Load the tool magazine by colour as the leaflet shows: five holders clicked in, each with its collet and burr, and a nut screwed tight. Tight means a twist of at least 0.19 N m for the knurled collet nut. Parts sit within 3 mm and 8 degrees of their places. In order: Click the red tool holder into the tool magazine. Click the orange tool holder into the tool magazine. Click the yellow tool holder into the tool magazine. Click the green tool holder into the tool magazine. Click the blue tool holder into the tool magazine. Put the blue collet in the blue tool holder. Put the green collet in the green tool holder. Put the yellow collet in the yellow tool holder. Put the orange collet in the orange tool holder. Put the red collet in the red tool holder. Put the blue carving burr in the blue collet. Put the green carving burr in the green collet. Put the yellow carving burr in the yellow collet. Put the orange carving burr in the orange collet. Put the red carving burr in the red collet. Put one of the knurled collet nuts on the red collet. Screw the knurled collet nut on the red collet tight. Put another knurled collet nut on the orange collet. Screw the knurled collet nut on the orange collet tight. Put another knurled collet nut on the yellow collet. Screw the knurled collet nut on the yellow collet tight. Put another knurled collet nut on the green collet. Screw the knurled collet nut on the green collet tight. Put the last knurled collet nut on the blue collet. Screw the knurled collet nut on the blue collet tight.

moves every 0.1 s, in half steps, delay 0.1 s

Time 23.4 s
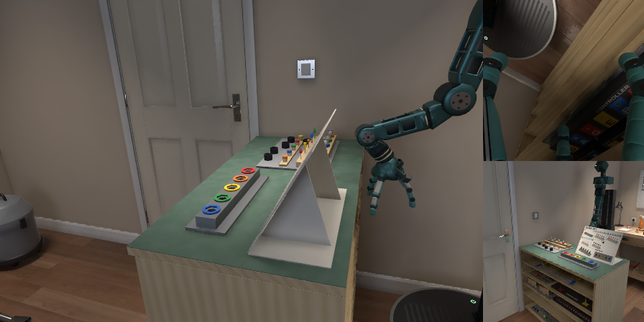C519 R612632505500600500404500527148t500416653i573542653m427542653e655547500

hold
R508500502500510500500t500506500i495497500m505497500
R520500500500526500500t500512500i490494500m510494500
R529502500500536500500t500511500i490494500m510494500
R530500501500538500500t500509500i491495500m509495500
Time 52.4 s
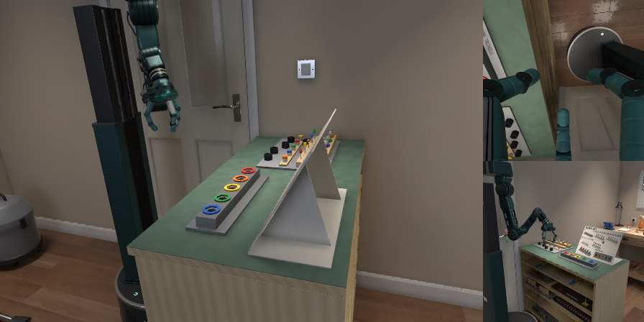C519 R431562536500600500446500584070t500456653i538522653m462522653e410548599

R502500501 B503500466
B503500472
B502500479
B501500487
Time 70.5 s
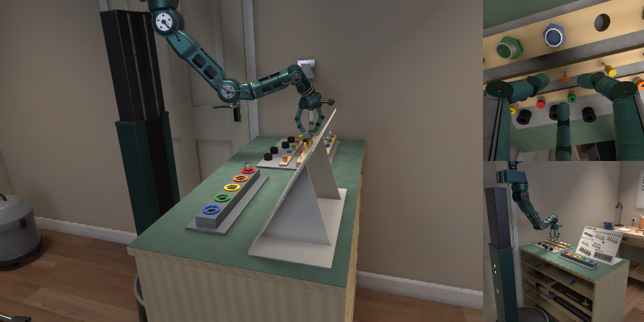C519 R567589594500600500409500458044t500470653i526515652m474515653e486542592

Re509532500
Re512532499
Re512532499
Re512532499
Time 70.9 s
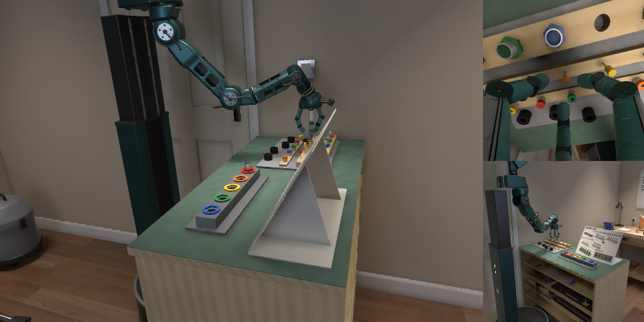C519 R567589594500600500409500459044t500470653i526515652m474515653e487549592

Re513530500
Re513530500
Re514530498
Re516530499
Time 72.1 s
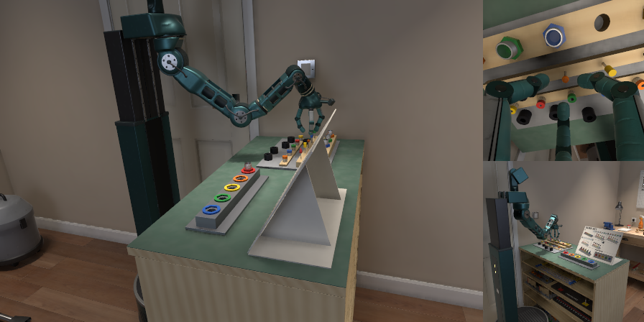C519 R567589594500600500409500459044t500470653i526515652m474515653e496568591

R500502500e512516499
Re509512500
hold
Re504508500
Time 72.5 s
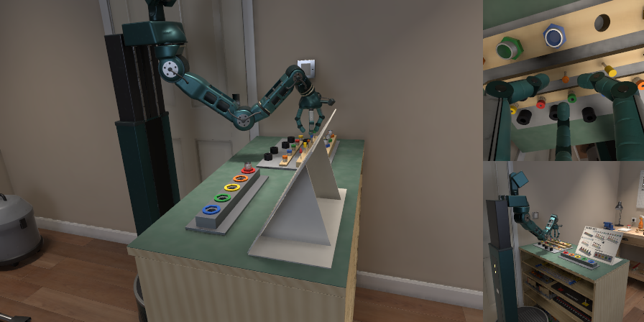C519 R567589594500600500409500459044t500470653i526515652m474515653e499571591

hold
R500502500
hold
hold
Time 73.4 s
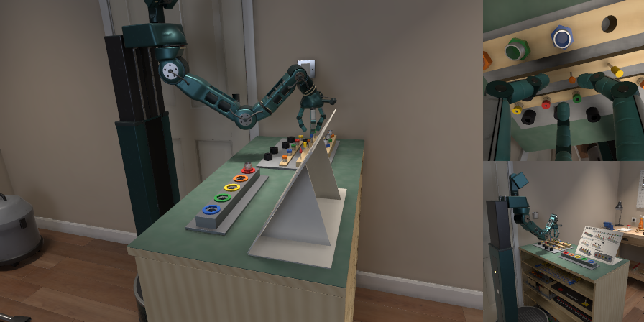C519 R570588597500600500409500459044t500470653i526515652m474515653e501570593

R566496566500504500500
R568494567501504498500
R566496566501504498500
R561498562499504497500
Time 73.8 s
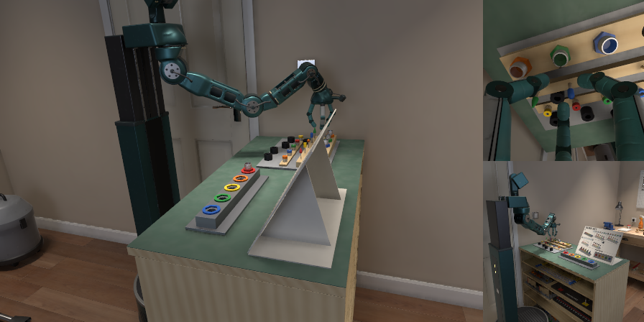C519 R584588610499600500408499462044t500470653i526515652m474515653e508558600

R552500553499504497500
R539500540
R522498519
R508498506
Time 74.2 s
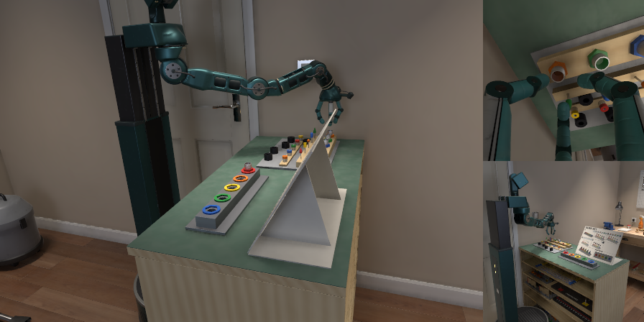C519 R594587621499600500407499464044t500470653i526515652m474515653e514542607

hold
hold
R500522500t500505500i496498500m505497500
R500544500501500498500
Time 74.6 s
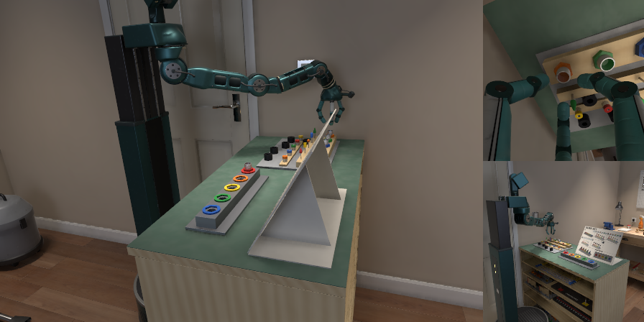C519 R595587622500600500407500464044t500470653i526515652m474515653e515540607

R500552500t500505500i496498500m505497500
R502544501t500505500i496498500m505497500
R500534500t500505500i496498500m505497500
R500522500t500505500i496498500m505497500
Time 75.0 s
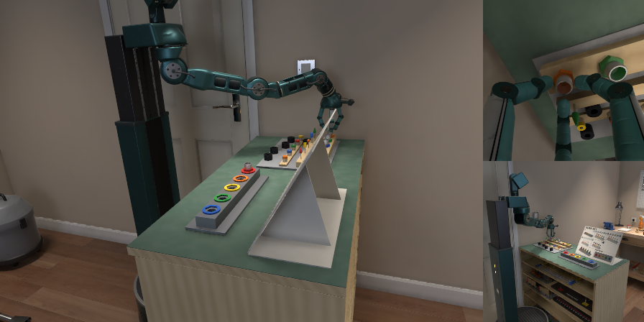C519 R596597622500600500407500464032t500476653i521512652m479512653e514544607

R500510500t500505500i496498500m505497500
Rt500505500i496498500m505497499
Rt500505500i496498500m501500499
Rt500506497i493496496m509495495
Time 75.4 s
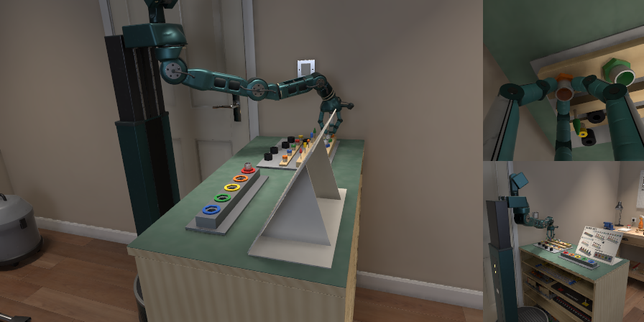C519 R596599622501600500407501464021t500482653i517510653m484509653e513545607

Rt500516491i480488487m522487486
Rt500520488i475486483m528484482
Rm526485483
Ri476487485
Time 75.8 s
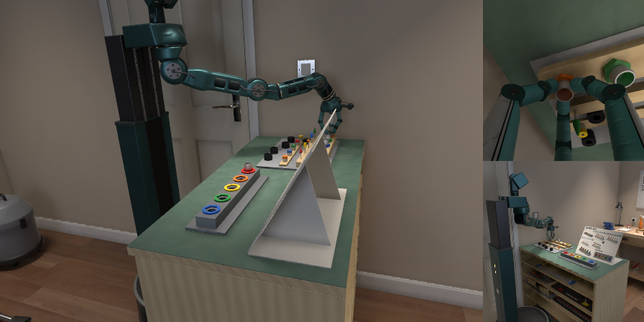C519 R596600622500600500407500464018t500484652i516509652m485509652e513545607

hold
Rt500518490
R500498500
R500496500
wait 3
R500478500
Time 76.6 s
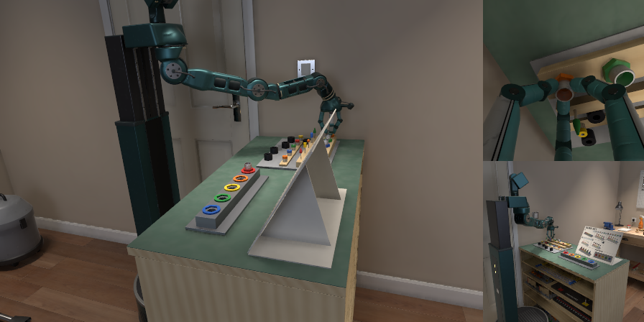C519 R596599622500600500407500464018t500484652i516509652m485509652e513545607

R498458499
R495446496
R487444490500502500500t500520489i475486483m527485482
R470446475500504500500t500522487i472484480m530483479
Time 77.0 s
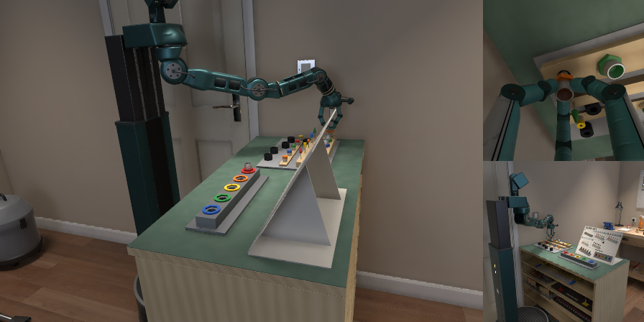C519 R595593622501600500407501464018t500484652i516509652m485509652e513544607

R450450456499506502500t500525485i469483477m533481476
R435458441501506503500t500526483i468482475m534481474
R431462430501508503500i468482475
R429470425499508502500t500526484i468482475
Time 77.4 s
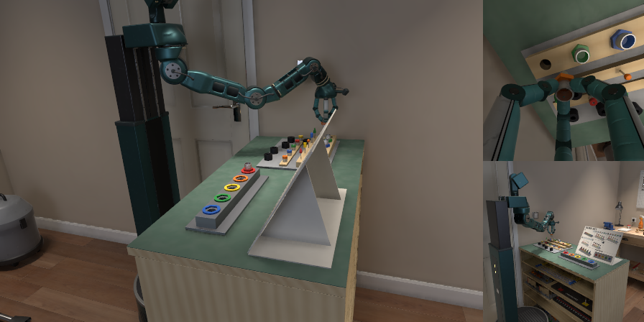C519 R586582614501600500405501468017t500484652i516509651m485509652e510554603

R433474422499508502500
R436482419501510503500
R437488417501512503500
R436496415499512502500
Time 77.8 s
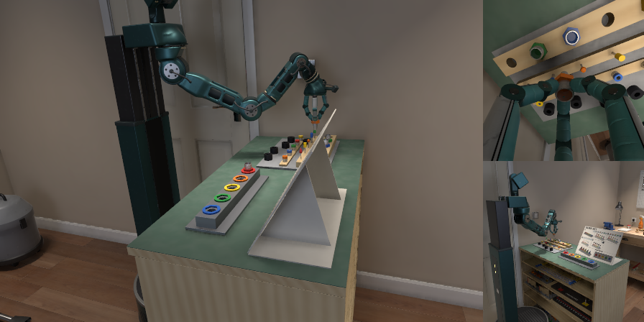C519 R572576598501600501403502474017t500484651i516509651m485509652e506564594

R436506415499512502500
R437516417499514502500
R436522419499516502500
R435528421499516502500
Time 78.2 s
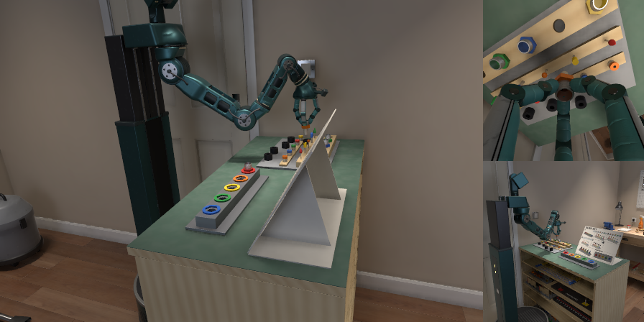C519 R559577581502600500401502483017t500484651i516509651m485509652e499571585

R436534424501518503500
R445536425501520503500
R453536427499522502500
R469528435499520502500
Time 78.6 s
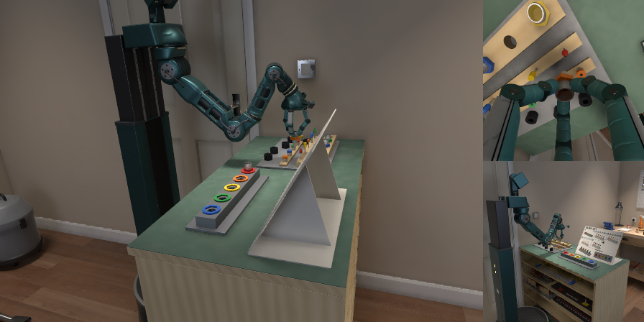C519 R545584564501600501400501496017t500484651i516509651m485509652e490579576

R485518447500516500500
R497508470500510500500i467483475m534481474
R498502490i467483475m534481474
Ri467483475m534481474
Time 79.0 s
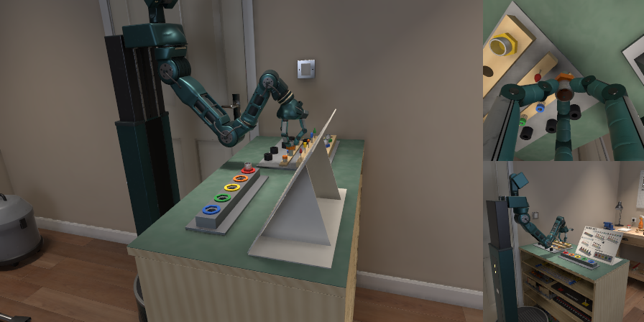C519 R541589553501600501400501508017t500484651i516509651m485509652e485582572

Ri467483475m534481474
Ri467483475m534481474
Ri467483475m534481474
R500500500i467483475m534481474
Ri467483475m534481474
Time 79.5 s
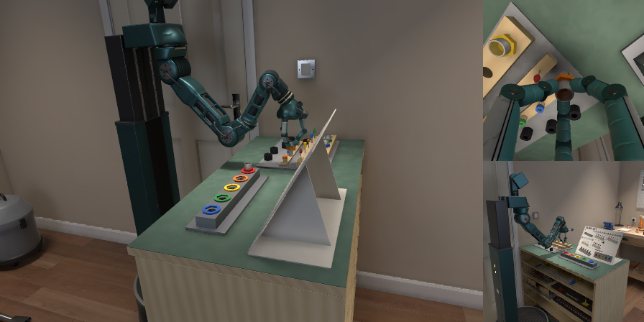C519 R541589553501600501400500508017t500484651i516509651m485509652e485582572

R500500500i467483475m534482474e496496505
R500500500i467483475m534482474e490490506
Ri467483475m534482474e485486508
Ri467483475m534482474e482484509
R500500500i467483475m534482474e480480510
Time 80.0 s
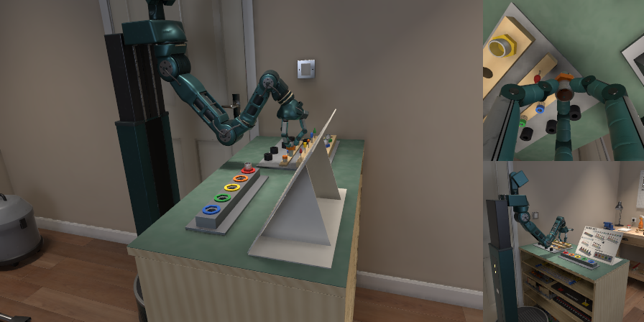C519 R541589553500600500400500508017t500484651i516509651m485509652e483580573

Ri467483475m534482474e480478510
Ri467483475m534482474e480476510
Ri467483475m534482474e480476510
Ri467483475m534482474e480476510
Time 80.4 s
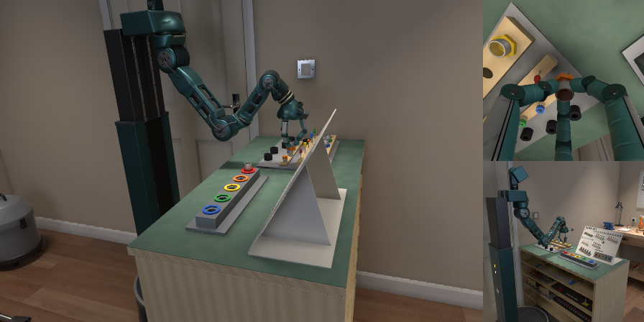C519 R541589553500600501400500508017t500484651i516509651m485509652e479576575

Ri467483475m534482474e482476509
Ri467483475m534482474e485478508
R500498500i467483475m534482474e488480507
R500496500i467483475m534482474e491484505
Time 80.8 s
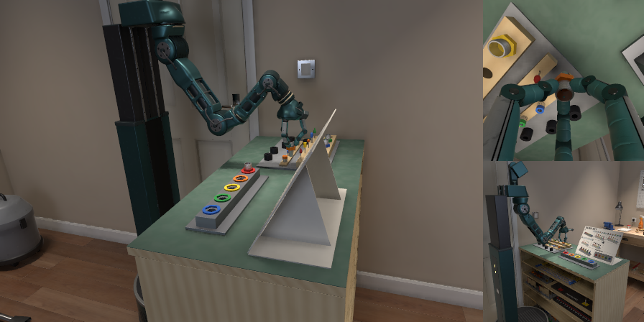C519 R541589553500600501400500509017t500484651i516509651m485509652e475571577

Ri467483475m534482474e494490504
Ri467483475m534482474
Ri467483475m534482474
Ri467483475m534482474
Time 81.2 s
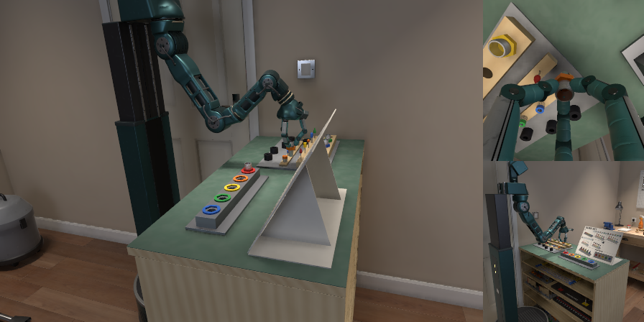C519 R541589553500600500400500508017t500484651i516509651m485509652e474568577

Ri467483475m534482474
Ri467484475m534482474
Ri467484475m534482474
R489492490500504500500i467484475m534482474
R473482476500510500500i467484475m534482474
R456476457500516500500i467484475m534482474
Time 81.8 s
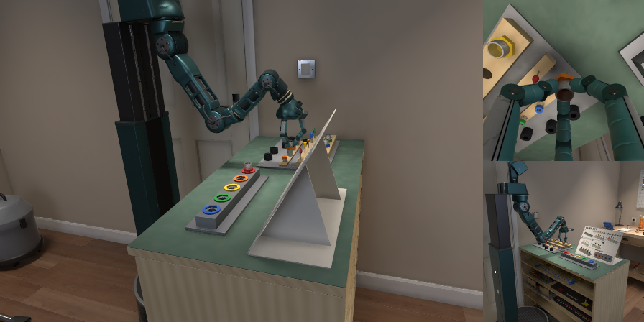C519 R540588552500600500401500510017t500484651i516509651m485509652e473569577

R439472442499520502500i467484475m534482474
R430476434499522502500i467484475m534482474
R424486431500524500500i467484475m534482474
R425496429500524500500i467484475m534482474
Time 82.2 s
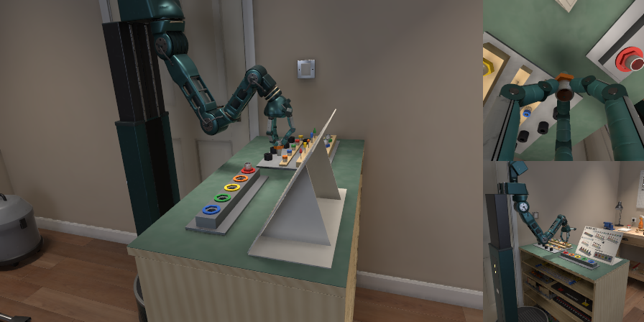C519 R527583539501600500403501525017t500484651i516509651m485509652e469569572

R426500428499524502500i466484475m534482474
R427498426499524502500i466484475m534482474
R427496426499526502500i466484475m534482474
R427502430499528502500i466484475m534482474
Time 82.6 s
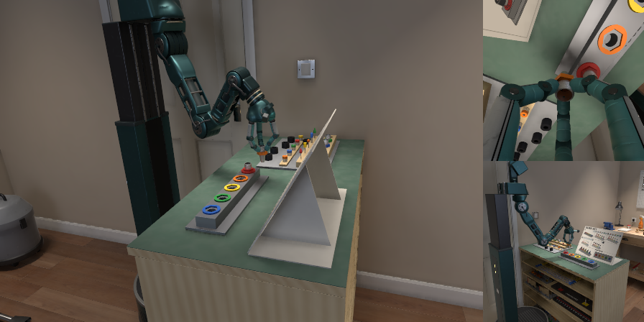C519 R511583524501600500409500542017t500484651i516509651m485509652e462571567

R427512439500530500500i466484475m534482474
R432518452500526500500i466484475m534482474
R444518465499522502500i466484475m534482474
R466512479497514501500i466484475m534482474
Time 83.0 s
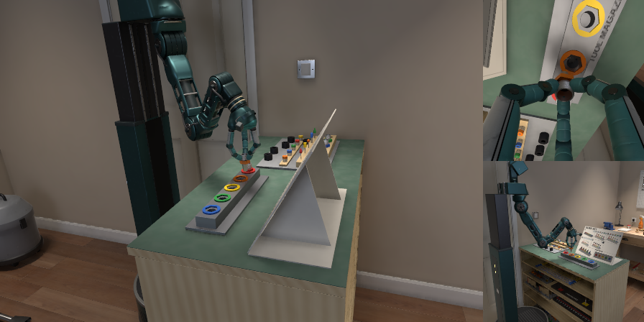C519 R496586512501600501419500559017t500484651i516509651m485509652e455572564

R486506493i466484475m534482474
Ri466484475m534482474
Ri466484475m534483474
Ri466484475m534483474
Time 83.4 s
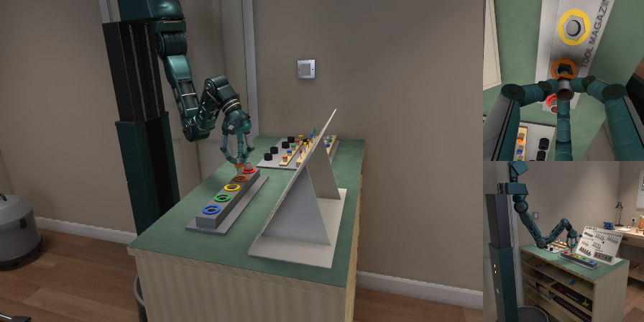C519 R493587510500600500422500563017t500484651i516509651m485509652e452573564

R501506498502498501500i466484475m534483474
R501518498503496499500i466484475m534483474
R501528498503496499500i466484475m534483474
R500532500i466484475m534483474
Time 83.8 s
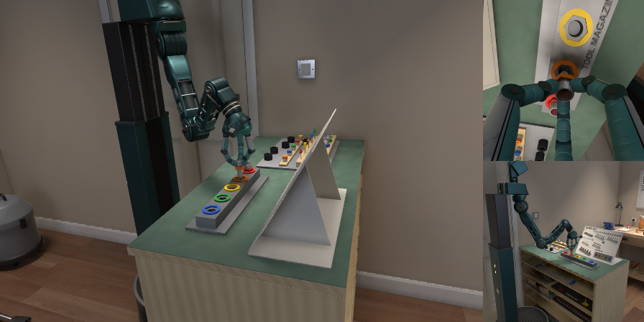C519 R493590510501600501421500561017t500484651i516509651m485509652e452573564

R500530500500498500500i466484475m534483474
R500526500i466485475m534483474
R500520500i466485475m534483475
R500522500i466485475m534483475
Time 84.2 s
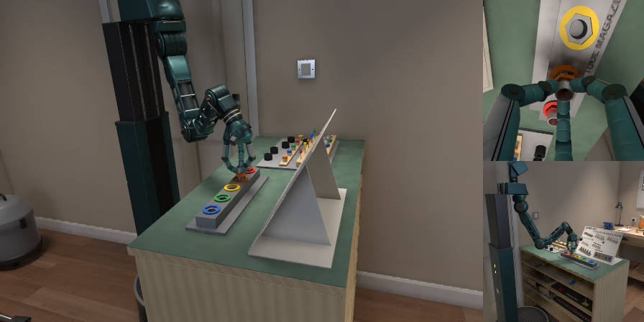C519 R493596510500600501420500560017t500484651i516509651m485509652e450574567

R501522498i466485475m534483475
R501522498i466485475m534483475
R501524498i466485475m534483475
R501522498i466485475m534483475
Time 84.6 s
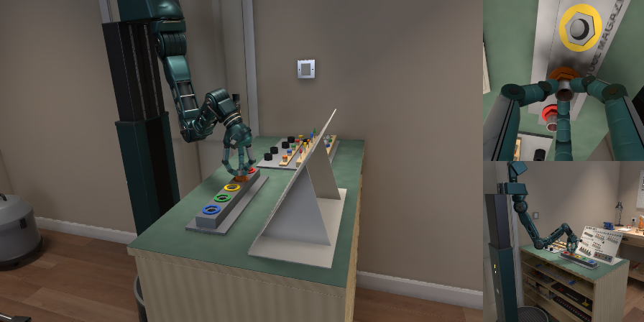C519 R493598510501600501420500560017t500484651i516509651m485509652e450575568

Ri466485475m534483475
Ri468482476m534481474
R501508498
R501502498
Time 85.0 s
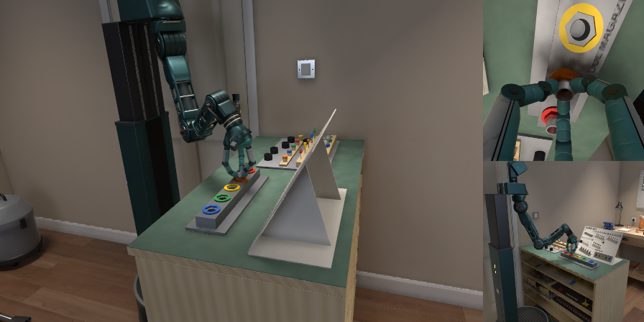C519 R493599510501600501420500560017t500484651i516509651m485509652e449575568

R501496498
R501492498
R501490498
hold
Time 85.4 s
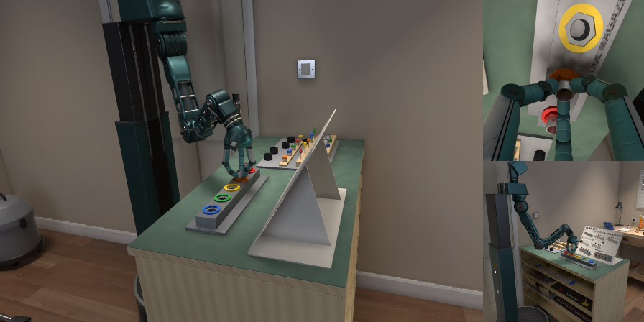C519 R493599510500600502420499560017t500484651i516509651m485509652e449575568

hold
R500490500t500519490i476486485m526485483
R500488500t500506497i492496496m508495496
R500486500t500499500i501500500m499500500
